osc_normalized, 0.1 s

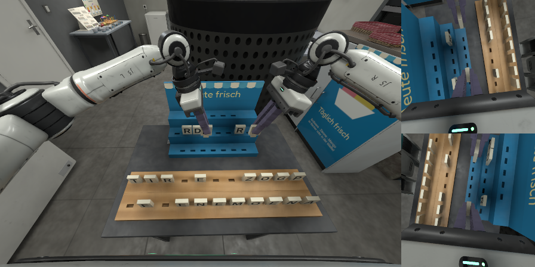R 477 -195 1014, -1 32 -95, 100 2 -1, 11. L 475 -21 1016, -1 -30 -95, -100 -1 1, 11. Base. Head 0 48. Camera 149 0 1353, 67 0 -74, 0 -100 0

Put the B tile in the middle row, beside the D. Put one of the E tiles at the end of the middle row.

[0.105, -0.019, -0.034, 0.000, 0.000, 0.000, 1.00, 0.102, -0.016, -0.033, 0.000, 0.000, 0.000, 1.00, 0.000, 0.000, 0.000, 0.000, 0.000]
